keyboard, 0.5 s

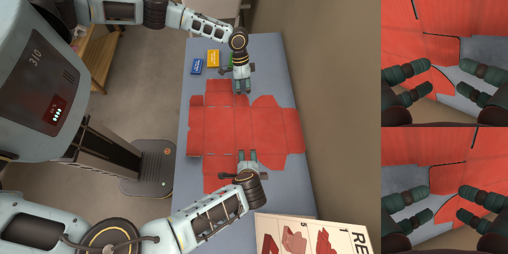R 133 653 116, 21 88 41, -4 -42 91, 32, tips 19 -24 109, 19 24 109, -19 24 109, -19 -24 109. L 153 651 428, 17 88 -43, 14 41 90, 32, tips 19 24 110, 19 -24 109, -19 -24 109, -19 24 109. Base. Camera 682, -11 91 39, 99 12 0

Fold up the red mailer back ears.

R> a4 f23 w6 x1 L> a6 f23 s5
